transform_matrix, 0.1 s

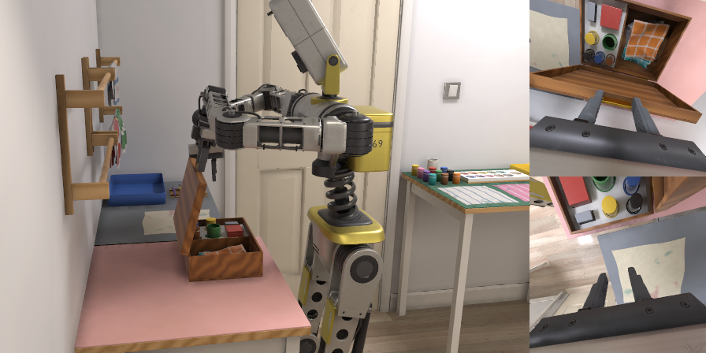R 332 -403 197, -5 0 -100, 100 0 -5, 37. L 382 -159 306, 21 -4 -98, 1 100 -4, 50. Base. Camera 572 1535 716, -22 -94 -25, -98 22 2
right matrix: 0.002 0.999 -0.050 0.332 1.000 -0.002 0.000 -0.403 0.000 -0.050 -0.999 0.197; gripper: 0.037
left matrix: -0.978 0.013 0.206 0.382 0.005 0.999 -0.039 -0.159 -0.207 -0.038 -0.978 0.306; gripper: 0.050
base: 0.000 0.000 0.000

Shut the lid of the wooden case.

left matrix: -0.980 0.004 0.199 0.380 -0.004 0.999 -0.042 -0.159 -0.199 -0.042 -0.979 0.303; gripper: 0.044
